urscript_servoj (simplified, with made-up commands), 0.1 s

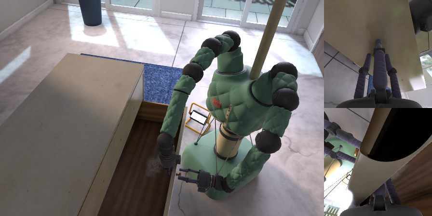R joints -16 86 14 39 -15 51 -78, 601 106 544, -11 11 -99, 96 26 -8, 3. L joints 39 80 28 59 -85 -75 83, 561 146 539, 71 -71 1, -7 -6 100, 40. Torso joints 100. Camera 1100 680 1692, -43 -59 -68, -83 56 5
right: servoj([-0.2738, 1.5078, 0.2508, 0.6737, -0.2547, 0.8934, -1.3621])
right: rq_move(247)
left: servoj([0.6817, 1.4046, 0.4943, 1.0309, -1.4900, -1.3124, 1.4422])
left: rq_move(154)
set_torso([0.100])

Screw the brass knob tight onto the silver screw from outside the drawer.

right: servoj([-0.2745, 1.5087, 0.2510, 0.6742, -0.2488, 0.8943, -1.3644])
right: rq_move(255)
left: servoj([0.6801, 1.4361, 0.4164, 1.0971, -1.4779, -1.3130, 2.0976])
